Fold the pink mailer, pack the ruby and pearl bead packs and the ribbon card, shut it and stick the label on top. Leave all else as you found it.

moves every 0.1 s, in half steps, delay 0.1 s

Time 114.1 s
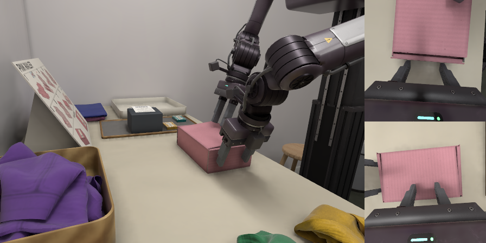C516 R528551425468594487462499592042e568485519 L533565391484592537592500539066e613473361

R502516501
R502518501
R502512501
hold
hold
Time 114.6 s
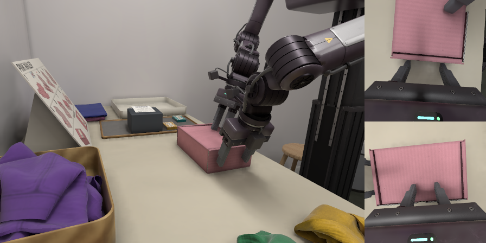C516 R528556425468594487462500592041e567485518 L533565391484592537592500539066e613473361

R506484505 L505454496
R509468509 L505412489500500500493
R509458509 L502400487498494499500
R510458512501500498493 L497410492499488497500
R510462521502498496500 L483446498498478495500
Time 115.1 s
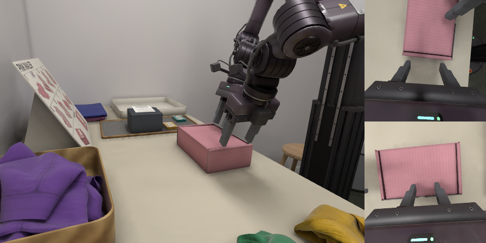C516 R529549426468594487462500592042e568485520 L533548389483592536591500542066e617470355

R510472530503496495500 L474484502495470493500
R509486536504494493500 L470502507493466492493
R510496541505492489493 L468502506493464492500
R512504542505492489500 L468502506495464493493
R510506541505494489493 L470504505495464493500
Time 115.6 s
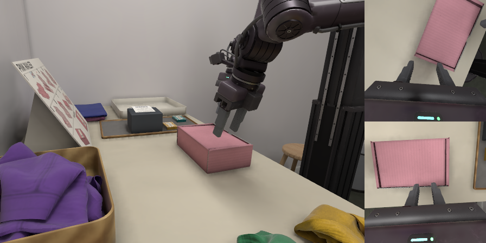C516 R532545436477597489456500590027e579486526 L524544389480595525572496569045e611471359

R509508543505494489500 L470504505493464492493
R508510540505492489493 L470504505493466492500
R508516538505494491500 L470504505495466493493
R507520530504496493495 L470504505495464493500
R503524520503496495500 L470504505493464492493
